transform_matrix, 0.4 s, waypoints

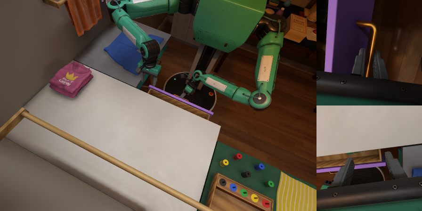R 559 -244 941, 11 5 -99, 1 -100 -5, 60. L 415 -55 702, 51 -28 -81, -84 1 -54, 15. Base. Camera 1071 -24 1664, -48 -13 -87, -41 91 9
right matrix: 0.994 0.013 0.109 0.559 0.007 -0.999 0.054 -0.244 0.110 -0.053 -0.993 0.941; gripper: 0.060
left matrix: -0.162 -0.843 0.514 0.415 -0.960 0.015 -0.279 -0.055 0.227 -0.538 -0.811 0.702; gripper: 0.015
base: 0.000 0.000 0.000

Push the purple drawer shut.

right matrix: 0.994 0.013 0.109 0.559 0.007 -0.999 0.053 -0.244 0.109 -0.052 -0.993 0.941
left matrix: -0.166 -0.822 0.545 0.460 -0.961 0.010 -0.277 -0.055 0.223 -0.570 -0.791 0.703; gripper: 0.013
